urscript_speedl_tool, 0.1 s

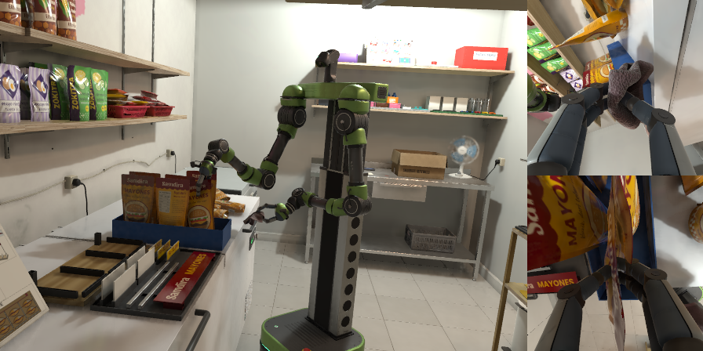R -266 413 1839, -24 96 -13, 20 18 96, 0, tips 0 -11 146, 12 6 148, -12 5 148. L 10 537 2008, -98 7 -21, 15 90 -42, 0, tips 0 11 145, 12 -7 147, -12 -5 147. Base. Camera 1477, 1 17 99, 100 -6 0

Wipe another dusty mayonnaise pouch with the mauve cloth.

speedl(in_tool([-0.002, -0.003, 0.000, 0.00, 0.00, 0.00]), a=5) # right
rq_move(255) # right
set_thumb([0.000, 0.038, -0.023]) # right
set_index([0.000, -0.034, -0.015]) # right
set_middle([0.000, -0.032, -0.018]) # right
speedl(in_tool([0.000, 0.000, 0.000, 0.00, 0.00, 0.00]), a=5) # left
rq_move(255) # left
set_thumb([0.000, 0.000, 0.000]) # left
set_index([0.000, 0.000, 0.000]) # left
set_middle([0.000, 0.000, 0.000]) # left
set_base([0.000, 0.000, 0.00])
